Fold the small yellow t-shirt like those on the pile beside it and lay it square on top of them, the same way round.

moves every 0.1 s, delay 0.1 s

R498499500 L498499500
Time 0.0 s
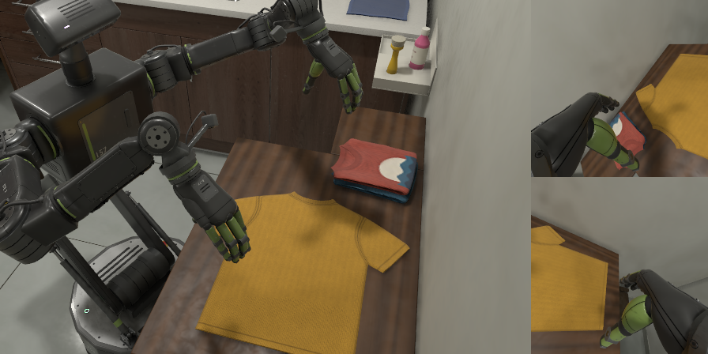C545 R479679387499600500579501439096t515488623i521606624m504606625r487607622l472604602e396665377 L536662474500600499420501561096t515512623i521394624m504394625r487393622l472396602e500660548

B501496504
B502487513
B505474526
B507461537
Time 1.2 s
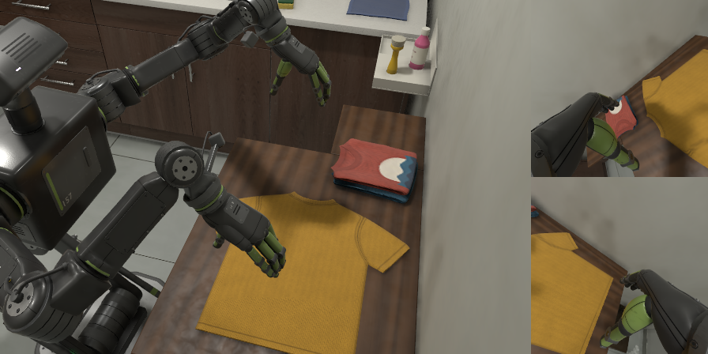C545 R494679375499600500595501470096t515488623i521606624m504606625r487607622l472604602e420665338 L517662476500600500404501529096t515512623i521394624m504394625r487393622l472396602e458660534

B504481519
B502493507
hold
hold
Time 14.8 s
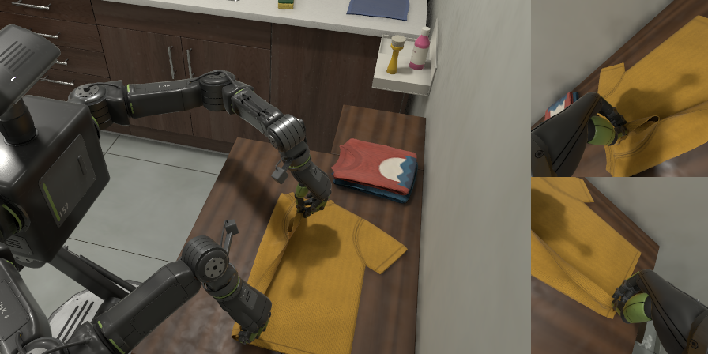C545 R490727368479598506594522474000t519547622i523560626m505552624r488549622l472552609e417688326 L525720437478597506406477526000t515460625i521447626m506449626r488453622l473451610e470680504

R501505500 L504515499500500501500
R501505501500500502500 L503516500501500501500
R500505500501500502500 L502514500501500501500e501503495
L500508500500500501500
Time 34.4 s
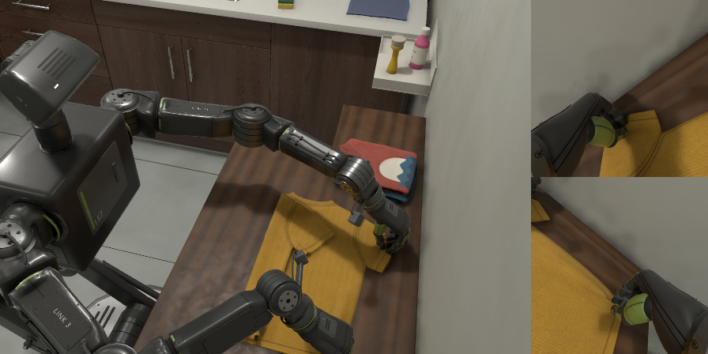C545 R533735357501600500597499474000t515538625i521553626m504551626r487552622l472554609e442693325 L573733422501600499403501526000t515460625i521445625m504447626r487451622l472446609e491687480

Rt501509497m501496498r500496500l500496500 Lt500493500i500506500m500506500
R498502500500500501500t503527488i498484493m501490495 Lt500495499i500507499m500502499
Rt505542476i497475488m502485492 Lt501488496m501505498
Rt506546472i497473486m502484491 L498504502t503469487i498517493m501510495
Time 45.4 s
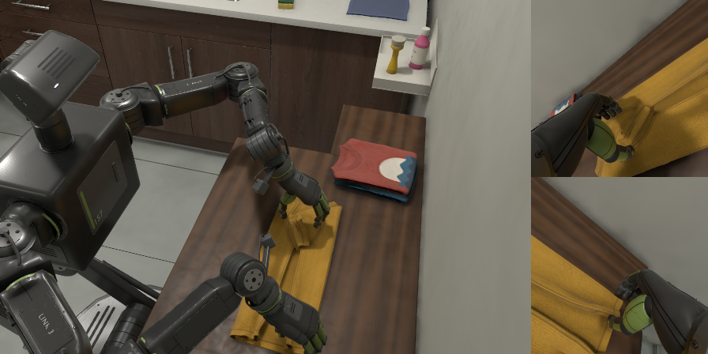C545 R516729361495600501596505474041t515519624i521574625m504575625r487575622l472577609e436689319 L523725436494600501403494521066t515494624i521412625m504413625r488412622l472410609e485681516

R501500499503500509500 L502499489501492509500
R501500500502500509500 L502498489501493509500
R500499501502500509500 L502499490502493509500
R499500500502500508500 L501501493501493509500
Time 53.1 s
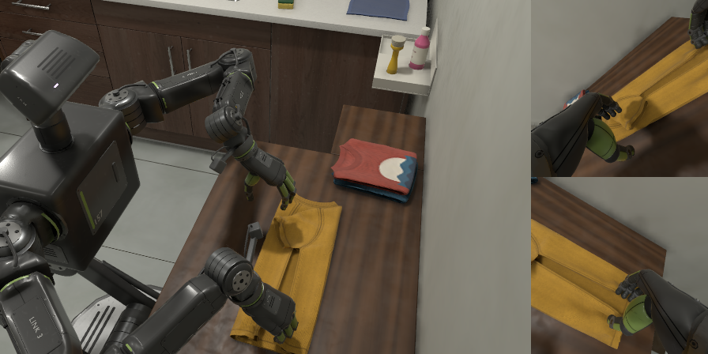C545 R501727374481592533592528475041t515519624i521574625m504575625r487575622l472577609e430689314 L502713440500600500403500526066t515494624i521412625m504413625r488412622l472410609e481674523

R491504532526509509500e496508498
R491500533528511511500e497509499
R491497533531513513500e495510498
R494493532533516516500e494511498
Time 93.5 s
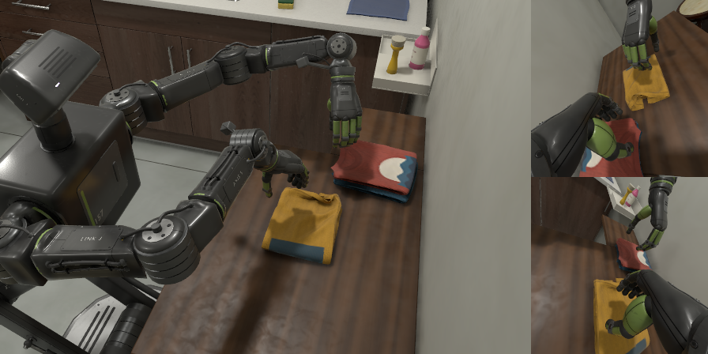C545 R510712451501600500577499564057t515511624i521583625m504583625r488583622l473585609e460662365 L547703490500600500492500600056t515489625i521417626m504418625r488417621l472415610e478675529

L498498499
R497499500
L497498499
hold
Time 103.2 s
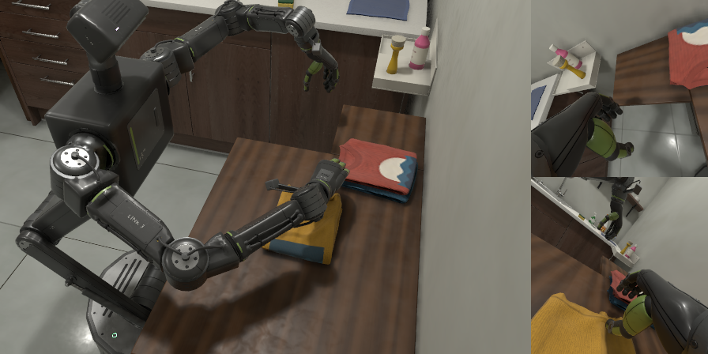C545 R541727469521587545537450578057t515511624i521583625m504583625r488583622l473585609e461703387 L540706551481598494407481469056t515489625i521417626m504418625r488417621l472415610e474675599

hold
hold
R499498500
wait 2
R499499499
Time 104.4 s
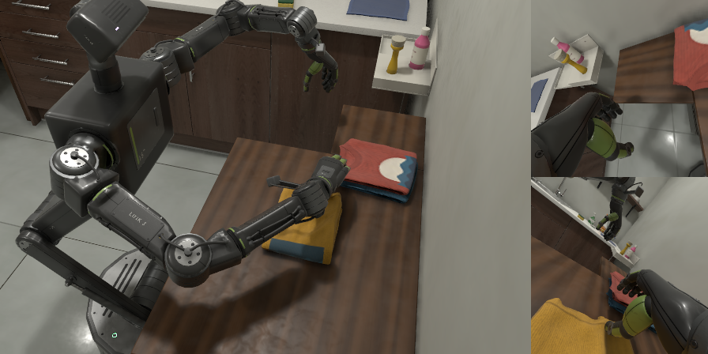C545 R542726471521587545537450578077t515501625i521593625m504593625r488594622l472594608e462701388 L540707551480598493408479467056t515489625i521417626m504418625r488417621l472415610e474675599

R497490500497503501500i500503500
R494485494493505503500
R493482491492506504500
R492483491492506505500
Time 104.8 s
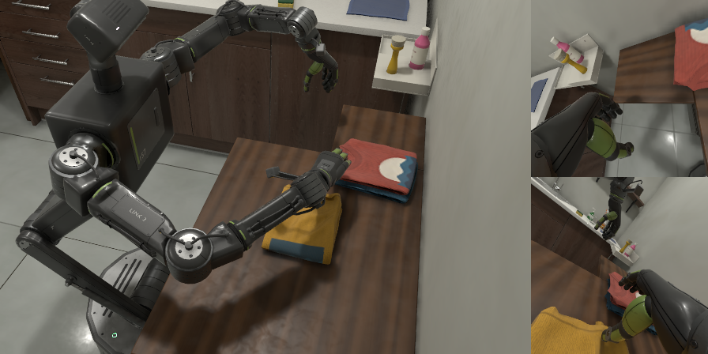C545 R541721470521590538542456580088t515495624i521598625m504598625r488599622l473597606e463692386 L540707552480598493408479467056t515489625i521417626m504418625r488417621l472415610e474675599

R490489485493508505500
R489496480493510505500
R488500476494511506500e489476485 Le500500500
R488500476494511506500
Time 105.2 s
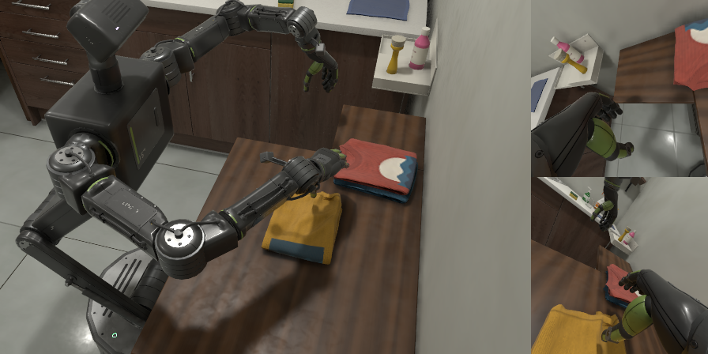C545 R537718463518595526555469577088t515495624i521598625m504598625r488599622l473597606e459681380 L540707552480598493408479467056t515489625i521417626m504418625r488417621l472415610e474675599

R488499477494511505500
R488500478494511505500
R488500477494512506500
R488500476494512506500
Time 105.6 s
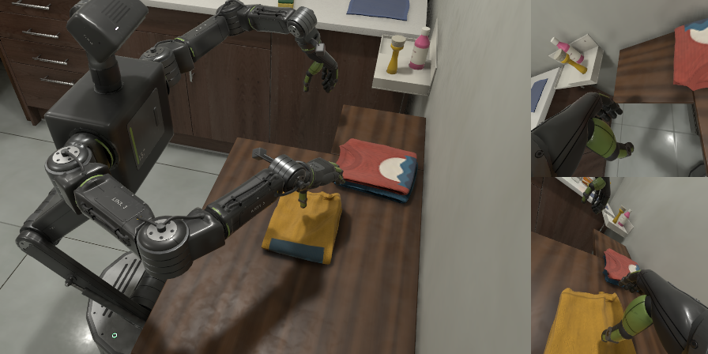C545 R531719452513598515570480569088t515495624i521598625m504598625r488599622l473597606e454673375 L540707552480598493408479467056t515489625i521417626m504418625r488417621l472415610e474675599

R489499477493511506500
R489501477494511506500e492484496
R490507481495509505500e493490496
R492512485497506504500
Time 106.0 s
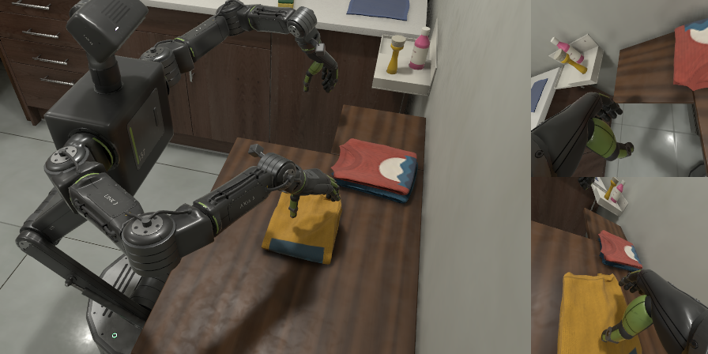C545 R527720442506600504582493556088t515495624i521598625m504598625r488599622l473597606e450668372 L540707552480598493408479467056t515489625i521417626m504418625r488417621l472415610e474675599

R494516487497505504500
R494516488498505504500
R495513493499503502500
R497510497
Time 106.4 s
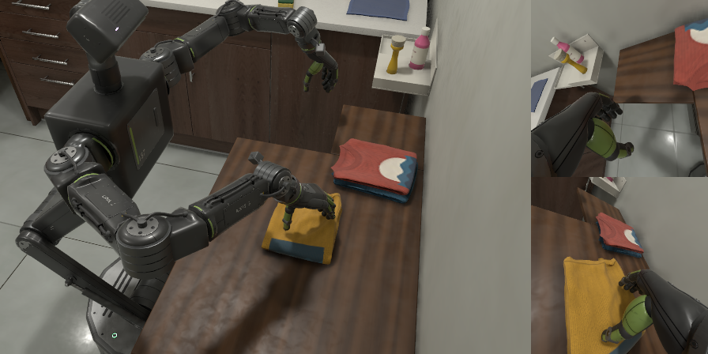C545 R524727437500600501587500550088t515495624i521598625m504598625r488599622l473597606e449670371 L540707552480598493408479467056t515489625i521417626m504418625r488417621l472415610e474675599

R499508499
R499508500
R499507500
R499505500
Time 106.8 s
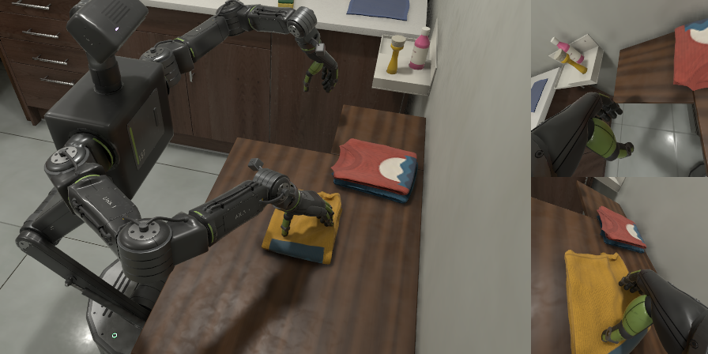C545 R524731436500600500587500550088t515495624i521598625m504598625r488599622l473597606e449672371 L540707552480598493408479467056t515489625i521417626m504418625r488417621l472415610e474675599

R499504499
R499504499
hold
hold
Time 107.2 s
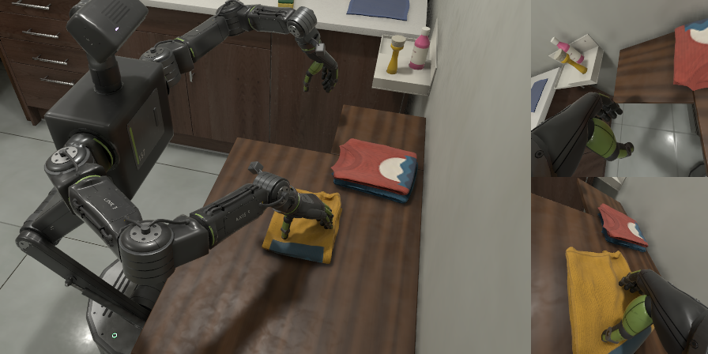C545 R524733436500600500587500550089t515495624i521598625m504598625r488599622l473597606e449672371 L540707552480598493408479467056t515489625i521417626m504418625r488417621l472415610e474675599

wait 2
R496501500t501501501
R493501501
R491501502
R491501502
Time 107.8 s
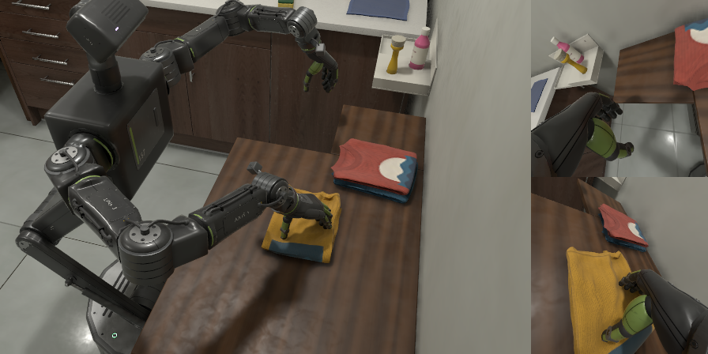C545 R523733437501600500587499550088t514496625i521599625m504599625r488599622l473597606e449672370 L540707552480598493408479467056t515489625i521417626m504418625r488417621l472415610e474675599

R491501501
R491501501e498496499
R491501502m501500500
R491502502t501499499
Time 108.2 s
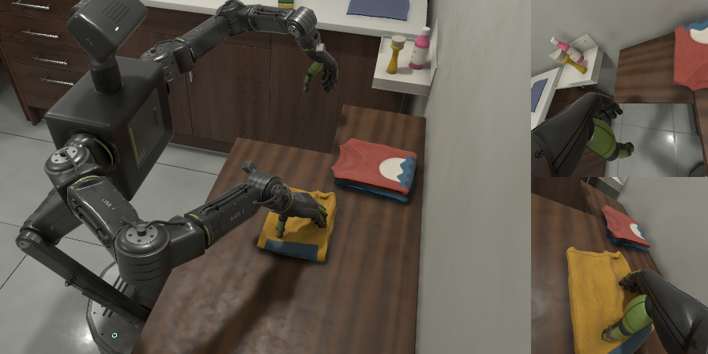C545 R520733438500600500587499550087t515496625i521599625m504599625r488599622l473598606e448671370 L540707552480598493408479467056t515489625i521417626m504418625r488417621l472415610e474675599

hold
Rt502499499i500499501
Rm500499501
Rt502499500
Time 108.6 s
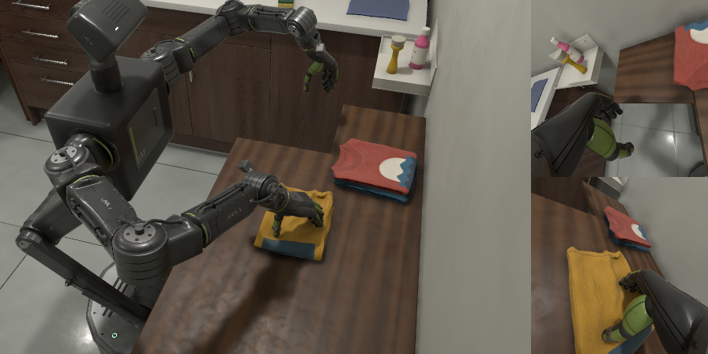C545 R518733438501600500587499550088t515496624i521599626m504599625r488599622l473598606e447671369 L540707552480598493408479467056t515489625i521417626m504418625r488417621l472415610e474675599

hold
R497501499
Ri500499500
Rt501499500
Ri500499499m500498500
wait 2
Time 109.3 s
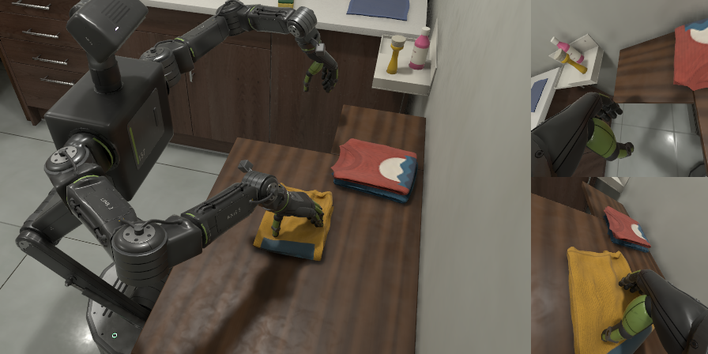C545 R518733438501600500587499550088t515495624i521598625m504598626r488599622l473598606e447671369 L540707552480598493408479467056t515489625i521417626m504418625r488417621l472415610e474675599

Rt501499500m500499500
R497501500i501499500 L499499499500499500500t500507500i500493500m500492500r500493500l500493499
R494501501 L498500499499497501500t500512500i500488500m500488500r500488500l500489497
R490501502 L498501500499495503500
R488501503i500500501 L498501500499494503500
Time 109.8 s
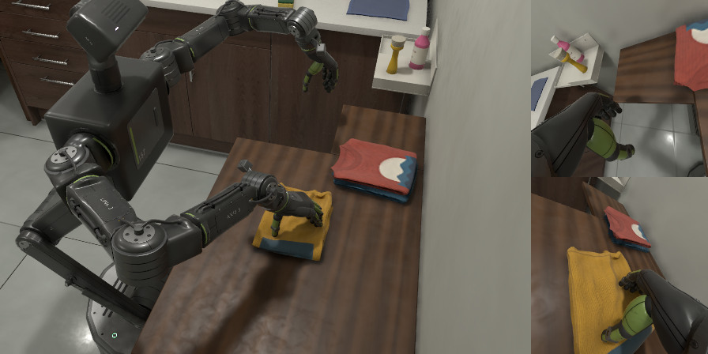C545 R517733438500600500587499550088t515495624i521598625m504598625r488599622l473598606e446671369 L540707552479597492409478464074t515497625i521408626m504409625r488408622l472407608e475675599

R488501503m500499500 L498502500498494503500
R488501503 L498502500498495503500
R488501503 L498502500499495503500
R489501503 L497502500499494503500
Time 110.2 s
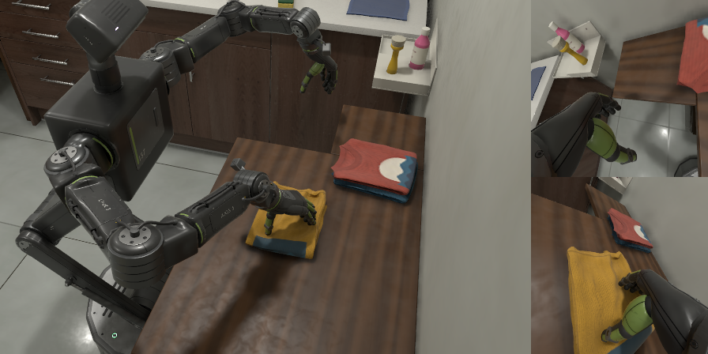C545 R513733440501600500587499550088t515495624i521598626m504598625r488599622l473598606e445671368 L539708552475596487414472457080t515501625i521406626m504406625r488405621l473407608e476676598

R489501503 L497502500499494503500
R490501505 L498501500498495503500
R491501507i500501500 L498502500498495504500
R492501509 L498502501498495504500
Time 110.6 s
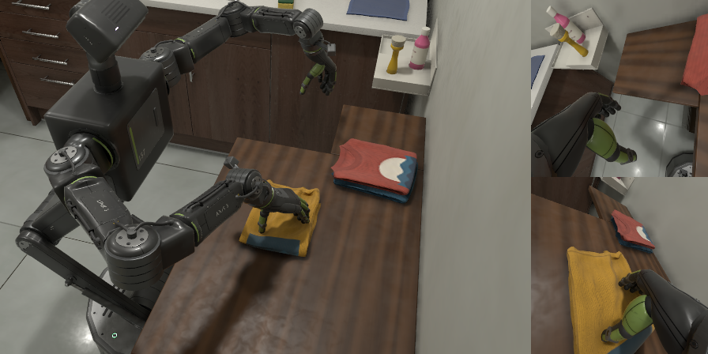C545 R509733442501600500587499550088t515495624i521598626m504598625r488599622l473598606e445671367 L539710552472594483419467451080t515501625i521406626m504406625r488405621l473407608e476676597

R492501509t500500501 L499502501497494504500e501498499
R492501509 L499502500497494503500
R493501509i500500499 L498502500498495503500
R496502511500500500500r500495500l500498501 L497503500498495504500
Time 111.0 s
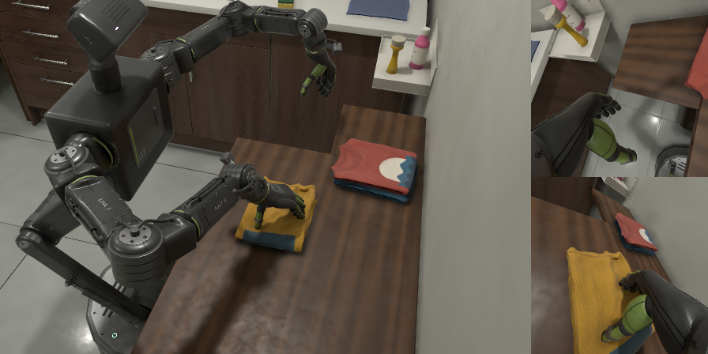C545 R507733446500600500587499550089t514495625i521598626m504598625r488599622l473598606e446671369 L538711552468592476426460446080t515501625i521406626m504406625r488405621l473407608e477675597

R498502513t501509502i500496501m500497500l500497501 L498503500497494504500
R499501514t501518502i500492502m500495500r500495500 L498503500496494504500
R499501514t502518502i500492502 L498503500496494504500
R500501514t502513501e511497511 L497504500497494504500
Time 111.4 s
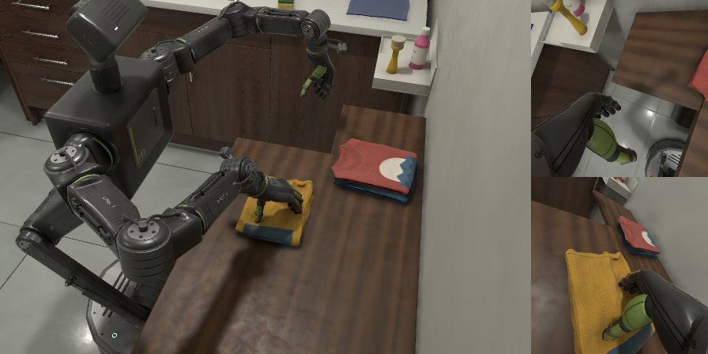C545 R507733451501600500587499550075t514503627i521593627m504594625r488594622l473594607e450671372 L537713552465588469434453442080t515501625i521406626m504406625r488405621l473407608e477676597

R500502514t501504500i500498500r500498500l500499501 L497504500497494504500
R501502515t501498499i500501499l500498501 L498504500496494503500
R502502515t502495499i500503499m500501500r500498500 L498504500495494503500
R503502515t502496499r500498500l500498501 L498504500495494504500
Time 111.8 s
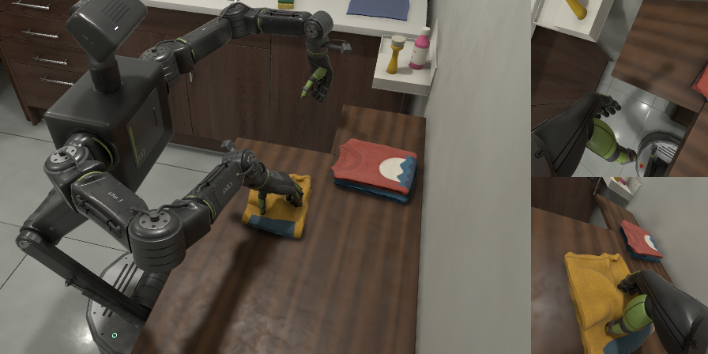C545 R508733457500600500587500550070t513506626i520591626m504592625r488592622l473593608e455670377 L537715552463584461442446439080t515501625i521406626m504406625r488405621l473407608e477677597

R502501515t502497499r500498500l500498501 L498504501495494504500
R502501516 L497504501495494503500
R503501516500500500500t502499500r500498500 L497504501496494503500
R503501515m500499500l500499500 L497504500496494503500
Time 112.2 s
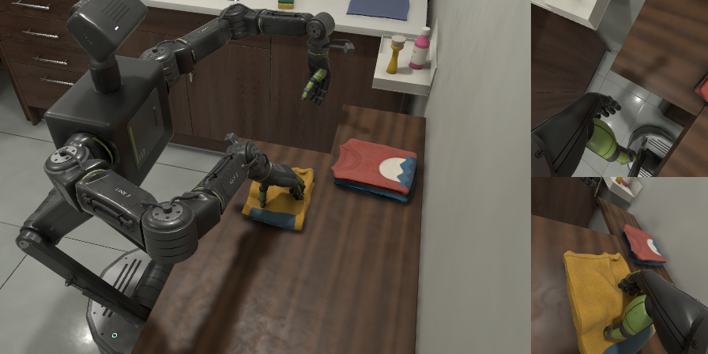C545 R509733464500600500587500550077t514500625i520592626m504592625r488590622l473591609e460670382 L536717552462578451451438439080t515501625i521406626m504406625r488405621l473407608e476678598

R502501515 L498504500495494504500
R502501515t501501500 L498504500495495504500
R503501515t501501500i501501499m501500500e509498514 L498504500495495503500
R503501515 L497504500495494503500
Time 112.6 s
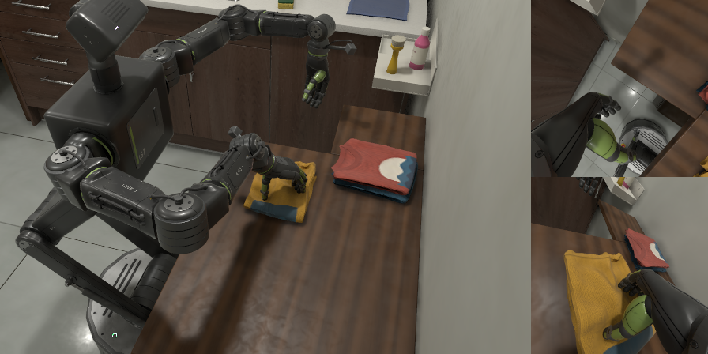C545 R511733470500600500587500550078t514499625i520592626m503592625r488588622l473590609e464670388 L536719552462572442460431440080t515501625i521406626m504406625r488405621l473407608e475680599

R502501516 L497504501495494503500
R502501515r500499500l500499501 L497504501495494503500
R503501515t501502500 L497504500495494504500
R503500515 L498504499495495503500
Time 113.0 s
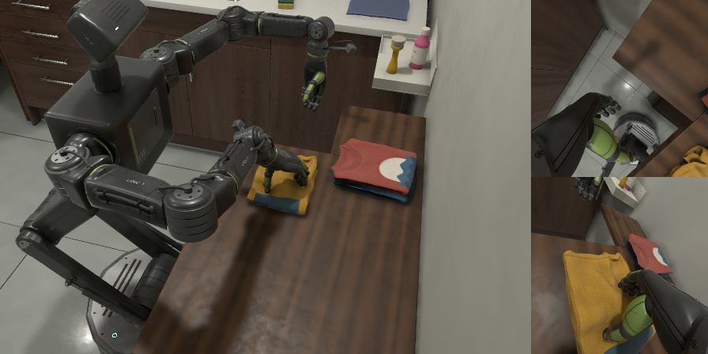C545 R513733477500600500587500550079t514498624i521593625m504591625r488588622l473590609e467670394 L535722552465566433469424442080t515501625i521406626m504406625r488405621l473407608e473681600

R502500515 L498505500495495502500
R502501515t501502500i500499500m500499500r500499500 L497505500495495502500
R503501515l500499500 L497505500494496502500
R503501515t501503500r500498500 L498505500494496502500
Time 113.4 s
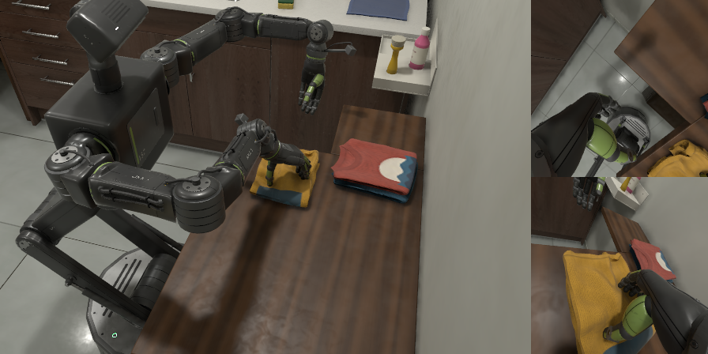C545 R515733483500600500587500550078t514499624i521592625m504591625r488587622l473589609e470670400 L534724552468558426476419447080t515501625i521406626m504406625r488405621l473407608e471682601

R502501515l500499500 L498505499494496502500
R502501515i500499500m500499500l500499500 L497505499495495502500
R502500515t501503500r500498500e505499515 L497505500495495502500
R503500515t501503501m500499501l500499500e505499516 L497506500495495502500
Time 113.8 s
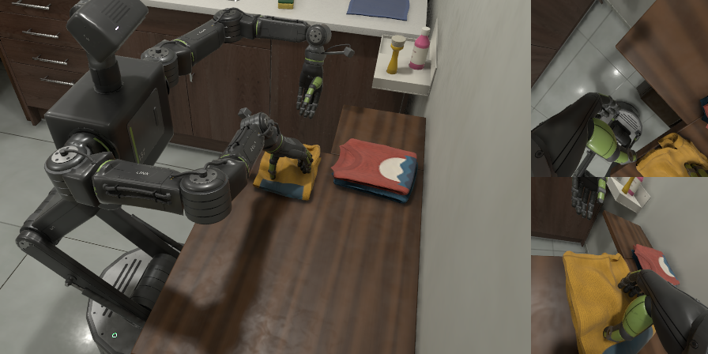C545 R516733490500600500587500550076t514500624i521591625m504589624r488586622l473587609e472671406 L534726552471550419483414453080t515501625i521406626m504406625r488405621l473407608e469683603

R503501515t501503501i500499500m500499501l500499500e505501516 L498505500494496502500
R502501515r500499500 L497505500494496502500
R502501514t501503500m500499500 L497505500495496502500
R501501513 L498505499495497502500
